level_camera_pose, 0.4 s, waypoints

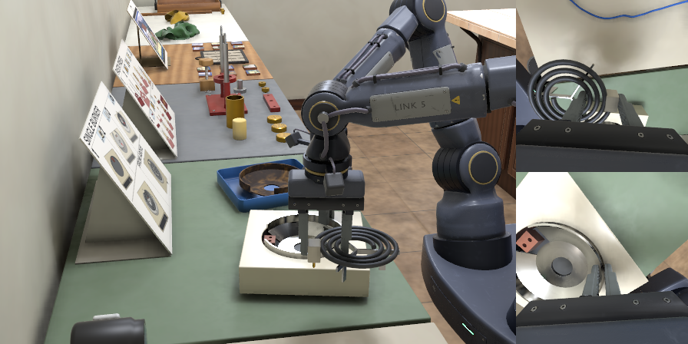R 126 575 1139, 0 100 0, 62 0 79, 9. L 94 489 867, 0 100 0, -100 0 7, 51. Base. Camera 653, -1 39 92, 100 2 0
R532644535500600500562500579009 L524622467500600500400500507051 B500500500

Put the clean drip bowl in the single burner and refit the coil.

R532641535500600500562500579018 L524622467500600500400500507041
